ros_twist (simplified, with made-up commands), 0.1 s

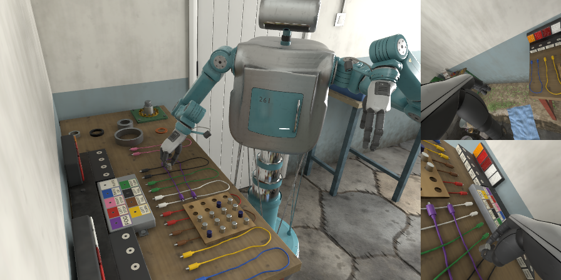R 388 -346 921, -5 -16 -98, 88 -48 3, 3, tips 15 34 123, 16 60 125, 7 45 63. L 489 265 1215, 0 0 -100, -100 0 0, 96, tips 15 12 123, 21 -106 124, 4 -106 125. Base. Camera 1286 83 1578, -84 -25 -49, -30 95 3

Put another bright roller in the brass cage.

right_twist: {linear: {x: -0.162, y: -0.188, z: 0.025}, angular: {x: 0.00, y: 0.01, z: -0.39}}
right_gripper: {position: 0.000}
right_thumb: {thumb_x: 0.000, thumb_y: 0.000, thumb_z: 0.000}
right_index: {index_x: 0.000, index_y: 0.000, index_z: 0.000}
right_middle: {middle_x: 0.000, middle_y: 0.000, middle_z: 0.000}
left_twist: {linear: {x: 0.000, y: 0.000, z: 0.000}, angular: {x: 0.00, y: 0.00, z: 0.00}}
left_gripper: {position: 0.096}
left_thumb: {thumb_x: 0.000, thumb_y: 0.000, thumb_z: 0.000}
left_index: {index_x: 0.000, index_y: 0.000, index_z: 0.000}
left_middle: {middle_x: 0.000, middle_y: 0.000, middle_z: 0.000}
cmd_vel: {linear: {x: 0.000, y: 0.000}, angular: {z: 0.00}}
